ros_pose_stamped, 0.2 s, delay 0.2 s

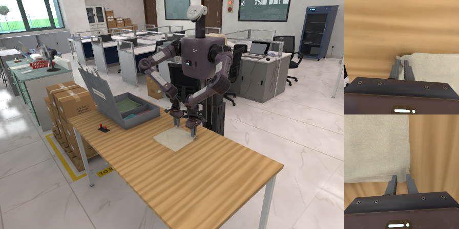R 266 -49 832, 0 0 -100, 0 -100 0, 23. L 275 146 828, 0 0 -100, 100 0 0, 11. Base. Camera 1232 1124 1674, -56 -70 -44, -77 64 -5
right_pose: {position: {x: 0.2655, y: -0.0490, z: 0.8321}, orientation: {x: 1.000, y: 0.000, z: -0.002, w: 0.002}}
right_gripper: {position: 0.0233}
left_pose: {position: {x: 0.2750, y: 0.1463, z: 0.8284}, orientation: {x: -0.706, y: -0.708, z: 0.000, w: 0.001}}
left_gripper: {position: 0.0111}
base: {forward: 0.0000, left: 0.0000, turn_left: 0.000}

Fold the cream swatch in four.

right_pose: {position: {x: 0.2580, y: -0.0570, z: 0.8435}, orientation: {x: 1.000, y: 0.000, z: -0.002, w: 0.002}}
right_gripper: {position: 0.0403}
left_pose: {position: {x: 0.2674, y: 0.1537, z: 0.8398}, orientation: {x: -0.707, y: -0.707, z: 0.000, w: 0.001}}
left_gripper: {position: 0.0401}
base: {forward: 0.0000, left: -0.0001, turn_left: 0.000}
